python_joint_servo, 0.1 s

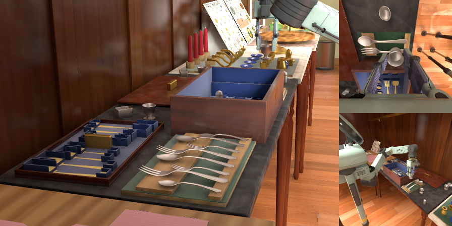R joints -47 112 66 112 60 102 13, 607 -106 954, 0 -1 -100, -100 -7 0, 38. Torso joints 544. Base. Camera 279 1524 1197, 37 -88 -28, -92 -38 -2
arm.servo_j([-0.822, 1.949, 1.157, 1.956, 1.055, 1.772, 0.228])
arm.gripper.move(0.038)
torso.move(0.544)
base.move(0.000, 0.000, 0.000)

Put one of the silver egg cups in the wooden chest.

arm.servo_j([-0.949, 1.904, 1.128, 1.949, 1.083, 1.829, 0.358])
arm.gripper.move(0.033)
